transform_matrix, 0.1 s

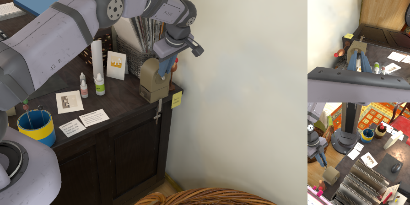R 692 -41 159, 29 28 -91, -90 40 -17, 15. Camera -105 -393 694, 71 34 -61, 47 -88 5
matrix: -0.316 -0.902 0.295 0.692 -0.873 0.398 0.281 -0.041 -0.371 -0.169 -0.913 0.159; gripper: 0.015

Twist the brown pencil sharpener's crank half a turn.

matrix: -0.312 -0.900 0.305 0.693 -0.872 0.399 0.284 -0.042 -0.377 -0.177 -0.909 0.161; gripper: 0.037
